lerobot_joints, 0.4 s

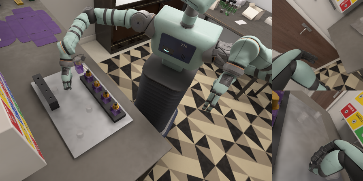R joints 28 82 -22 100 101 -56 6, 519 -395 42, 0 0 -100, 88 47 0, 7, tips 13 28 104, 20 47 105, 5 48 105. L joints 97 92 -45 134 127 -110 104, 414 227 310, 0 0 -100, -100 0 0, 81, tips 13 10 103, 18 -89 104, 3 -90 105. Torso joints 184. Base. Camera 905 119 784, -60 -22 -77, -49 86 14
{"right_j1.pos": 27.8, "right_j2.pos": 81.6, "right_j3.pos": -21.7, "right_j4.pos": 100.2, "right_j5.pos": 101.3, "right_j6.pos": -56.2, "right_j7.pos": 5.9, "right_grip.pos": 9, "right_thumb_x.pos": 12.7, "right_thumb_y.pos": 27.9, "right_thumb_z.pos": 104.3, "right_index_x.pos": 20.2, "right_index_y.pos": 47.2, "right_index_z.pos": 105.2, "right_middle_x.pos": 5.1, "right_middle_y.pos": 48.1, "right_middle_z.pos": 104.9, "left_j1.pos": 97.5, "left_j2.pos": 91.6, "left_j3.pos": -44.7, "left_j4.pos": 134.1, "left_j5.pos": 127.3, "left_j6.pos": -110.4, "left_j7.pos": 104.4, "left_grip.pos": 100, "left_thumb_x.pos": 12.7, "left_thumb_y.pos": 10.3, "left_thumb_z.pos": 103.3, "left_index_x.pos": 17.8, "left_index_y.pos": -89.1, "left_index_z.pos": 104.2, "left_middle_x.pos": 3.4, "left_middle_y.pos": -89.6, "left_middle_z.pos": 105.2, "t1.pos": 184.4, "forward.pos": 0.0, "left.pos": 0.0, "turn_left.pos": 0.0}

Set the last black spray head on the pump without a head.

{"right_j1.pos": 27.9, "right_j2.pos": 87.2, "right_j3.pos": -19.9, "right_j4.pos": 111.0, "right_j5.pos": 103.7, "right_j6.pos": -57.7, "right_j7.pos": 11.2, "right_grip.pos": 0, "right_thumb_x.pos": 14.0, "right_thumb_y.pos": 40.2, "right_thumb_z.pos": 99.8, "right_index_x.pos": 18.4, "right_index_y.pos": 41.4, "right_index_z.pos": 103.0, "right_middle_x.pos": 5.3, "right_middle_y.pos": 42.1, "right_middle_z.pos": 102.0, "left_j1.pos": 97.4, "left_j2.pos": 91.7, "left_j3.pos": -44.7, "left_j4.pos": 134.1, "left_j5.pos": 127.2, "left_j6.pos": -110.3, "left_j7.pos": 104.4, "left_grip.pos": 100, "left_thumb_x.pos": 12.7, "left_thumb_y.pos": 10.3, "left_thumb_z.pos": 103.3, "left_index_x.pos": 17.8, "left_index_y.pos": -89.1, "left_index_z.pos": 104.2, "left_middle_x.pos": 3.4, "left_middle_y.pos": -89.6, "left_middle_z.pos": 105.2, "t1.pos": 184.4, "forward.pos": 0.2, "left.pos": 0.1, "turn_left.pos": 0.0}
